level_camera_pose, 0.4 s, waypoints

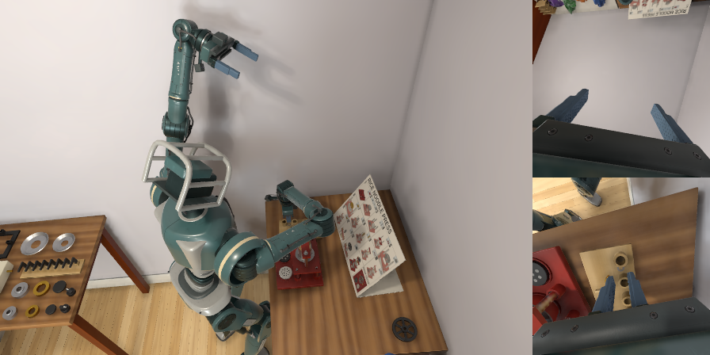R -34 1360 988, 1 100 1, -3 -1 100, 23. L -118 543 955, 82 39 -42, 42 10 90, 110. Base. Camera 2212, -8 73 67, 99 10 0
R492840497501600501497499600023 L470636489582539458542510590110 B500500500

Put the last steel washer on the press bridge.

R492845497
